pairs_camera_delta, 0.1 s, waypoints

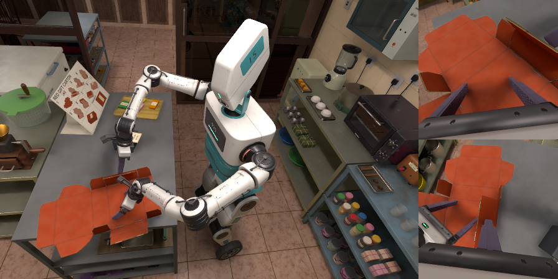R -430 149 1124, -29 80 52, -37 -60 71, 0. L -423 315 1116, -59 49 64, 18 -69 70, 119. Base. Camera 1073, 9 -69 -71

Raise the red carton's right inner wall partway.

R: position x=+18 y=-37 z=+50 rotation rx=+1.2 ry=-0.1 rz=+0.3 grip=+1 | L: position x=+2 y=+12 z=+13 rotation rx=-0.2 ry=+1.0 rz=-1.1 grip=+1 | base forward=+0 left=+0 turn_left=+0.0
